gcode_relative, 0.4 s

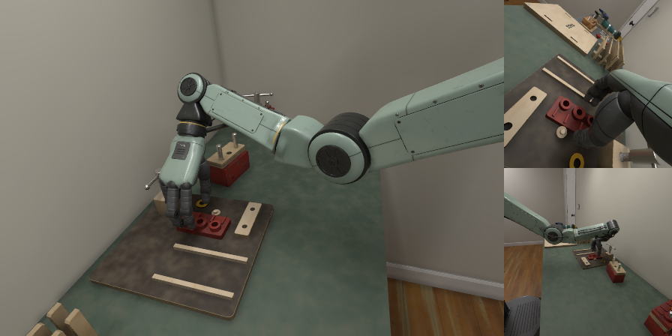R 712 -72 886, 1 3 -100, 2 100 3, 67, tips 19 13 149, 30 99 150, 8 99 150, -13 48 80. Base. Camera 398 342 1302, 31 -78 -54, -94 -32 -9

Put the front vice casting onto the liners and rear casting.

G91 G1 X-0.7 Y0.3 Z-28.6 A-0.2 B0.1 C0.0 S67.0
